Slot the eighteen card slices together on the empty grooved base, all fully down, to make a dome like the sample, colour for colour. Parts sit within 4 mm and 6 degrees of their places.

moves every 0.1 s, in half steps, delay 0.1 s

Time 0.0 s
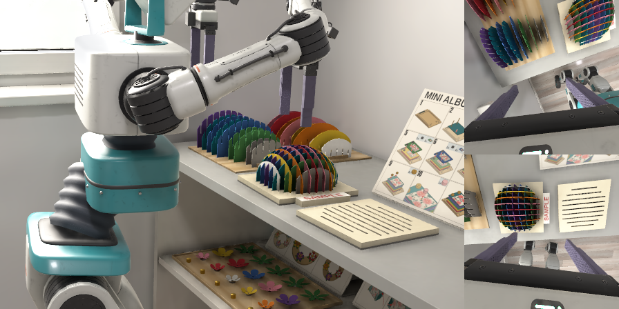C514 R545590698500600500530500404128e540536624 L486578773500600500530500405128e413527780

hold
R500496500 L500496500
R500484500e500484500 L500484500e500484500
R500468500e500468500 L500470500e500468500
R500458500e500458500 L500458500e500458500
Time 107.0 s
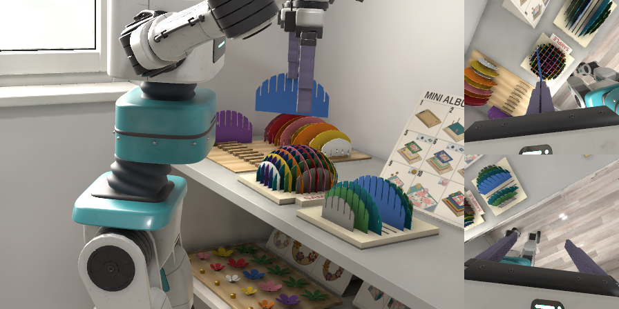C514 R540563601500600500490500400128e509515535 L546572740500600500469500405001e503537792

Re501500501 L546518402500528500500e601498452
L544518401499530499500e587478449
L543518402499530499500e578468446
L543518402499530499500e573466440
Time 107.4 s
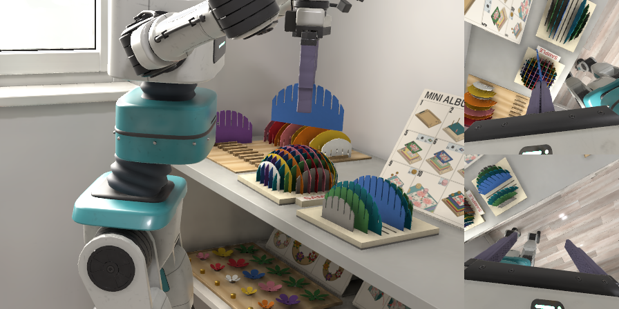C514 R540563601500600500490500400128e509515535 L555576719500600501449500414001e526537782

L544518404499530499500e570472432
L544518404499530499500e568486426
L546520402497528500500e563498421
L546520402497528500500
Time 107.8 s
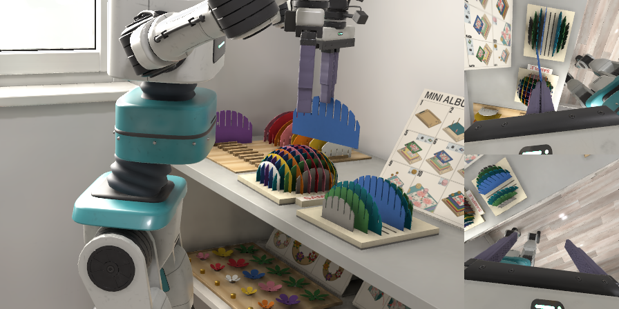C514 R540563601500600500490500400128e509515535 L564580697500600501431501428001e542531766

L546520402497528497500
L546520402497526497500
L543518405499518499500
L540516414499512499500
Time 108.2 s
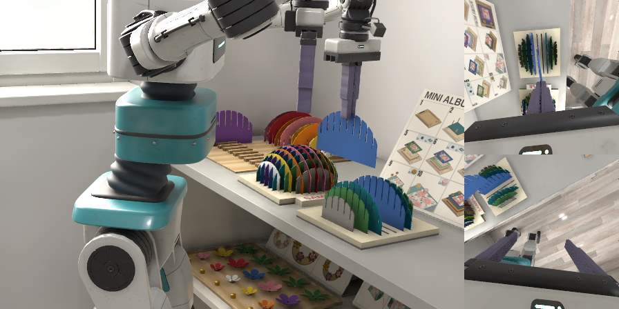C514 R540563601500600500490500400128e509515535 L574585675500600501417500444001e554532746

L530514433
L521510458
L512504481
hold
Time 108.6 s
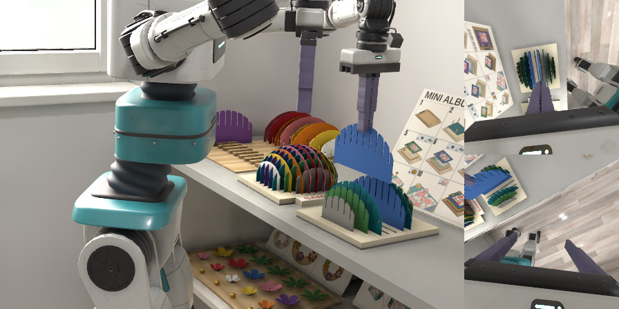C514 R540563601500600500490500400128e509515535 L580588660500600501414500448001e558533731

hold
L503520497501500501500e502502493
L504542493506500503500
L503554494506500503500
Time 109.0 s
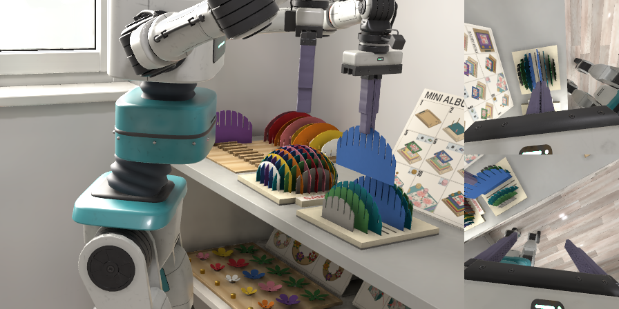C514 R540563601500600500490500400128e509515535 L581589660500600501415500448001e558533730

L501560499506500503500
L500564503
L501560501
L500550500500500500500
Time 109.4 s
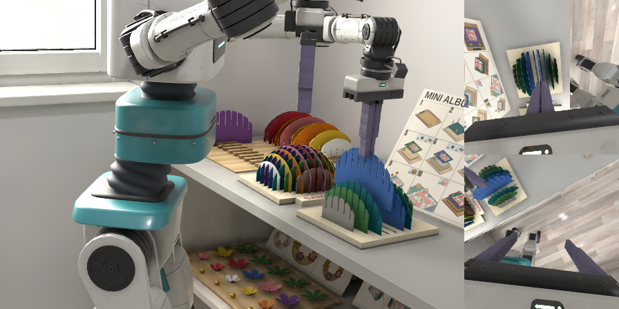C514 R540563601500600500490500400128e509515535 L581603659497600505415500448001e559539727

L499536499
L500518500
hold
L500500500
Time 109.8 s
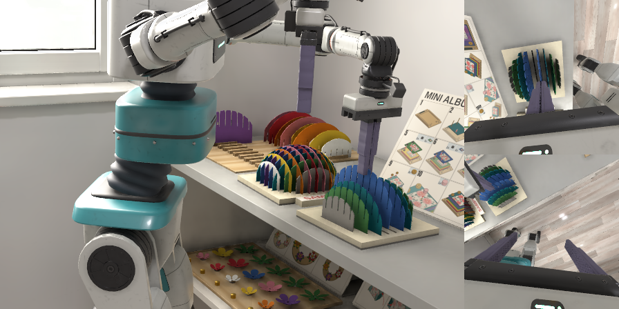C514 R540563601500600500490500400128e509515535 L581611659497600505415500448001e559544727

hold
L500500500
L500504500
L500510500
L500512500
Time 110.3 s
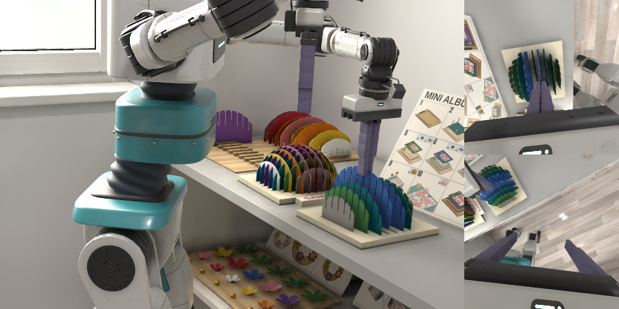C514 R540563601500600500490500400128e509515535 L581612659497600505415500448001e559544727

L500510500
L500506497
L502504496
L501508499
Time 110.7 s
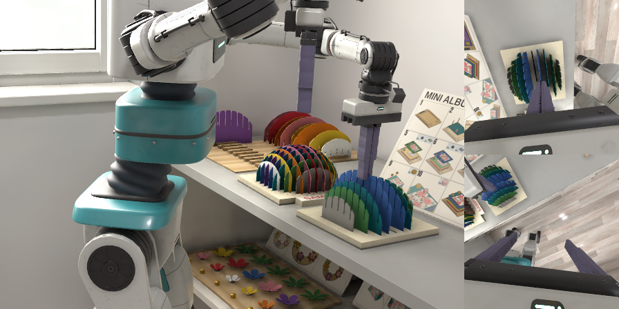C514 R540563601500600500490500400128e509515535 L581614659497600505415500448001e559545727

L499510501496500498500
L498512504494500497500e496500523
L497512503493500496500
L497510503494500497500
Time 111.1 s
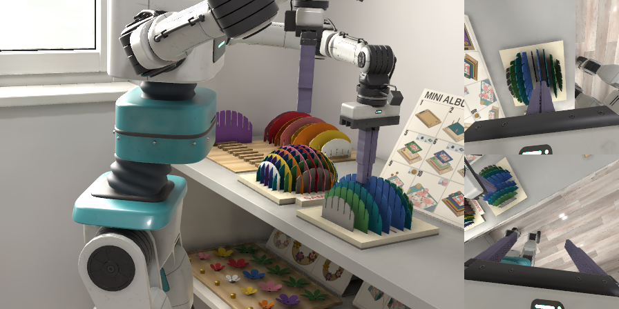C514 R540563601500600500490500400128e509515535 L581616659499600503415500448001e558546728

L497510503496500498500
hold
hold
L500500500
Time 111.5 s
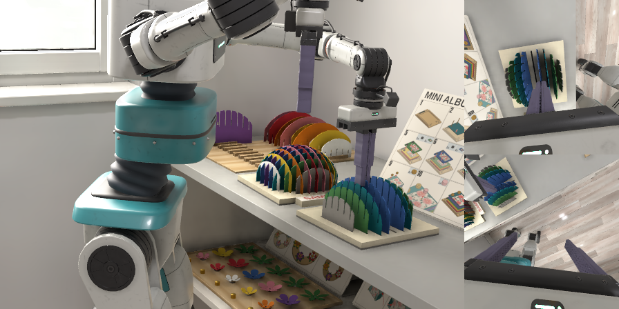C514 R540563601500600500490500400128e509515535 L580617660500600500414500448001e558547732

hold
L500500500500500500511
hold
hold
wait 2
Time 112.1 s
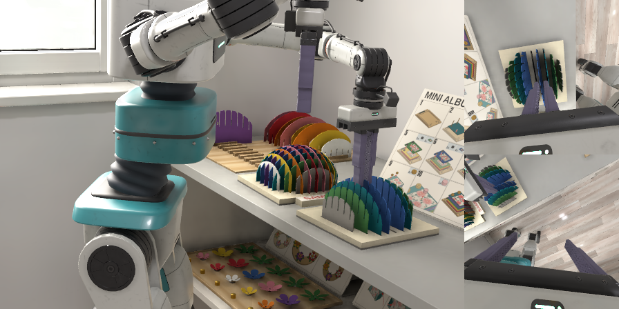C514 R540563601500600500490500400128e509515535 L580617660500600500414500448012e558547732

hold
hold
L498476504
L495454510500500500509
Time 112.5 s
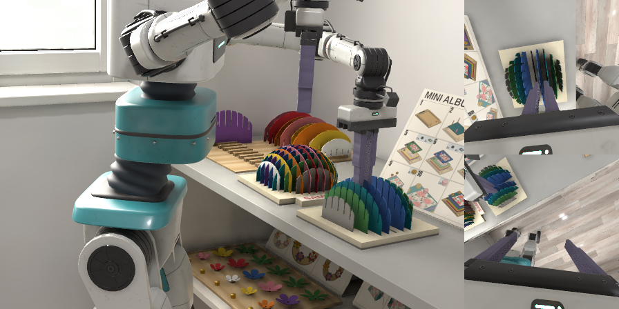C514 R540563601500600500490500400128e509515535 L580617660500600500414500448012e558547732

L485456533
L471474563500498500500
L463488584500490500500
L457496592500484503500
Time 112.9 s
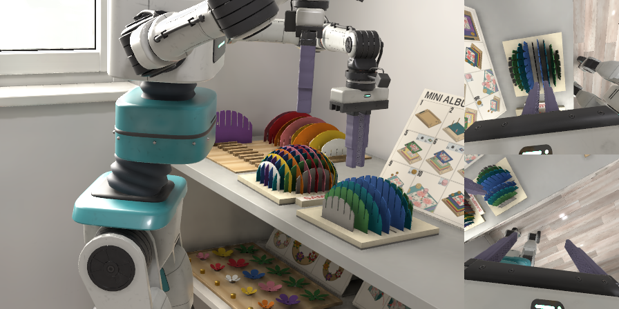C514 R540563601500600500490500400128e509515535 L576609670501600500415501447018e556543740

L454502595500480503500e456494591
L456502596501474501500
L456502596501472501500
L456502596501472501500
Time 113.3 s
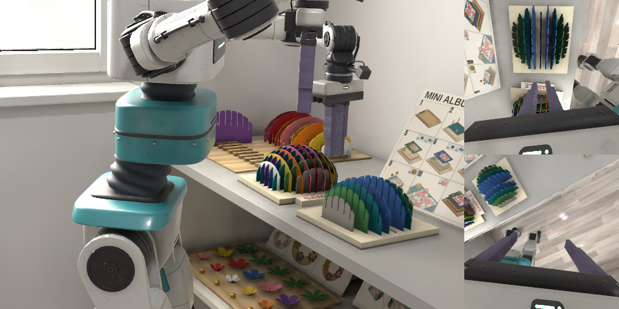C514 R540563601500600500490500400128e509515535 L567609691501600500426501433021e546542761

L456502596501472501500
L456502596500472503500
L456502596500472503500
L457502595501470501500
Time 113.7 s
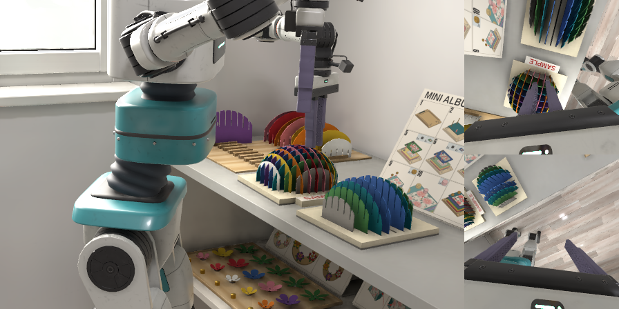C514 R540563601500600500490500400128e509515535 L557609713501600499442500419021e528542780

L457500595501470501500
L457500595501472501500
L454502595501474501500
L454502595501472501500
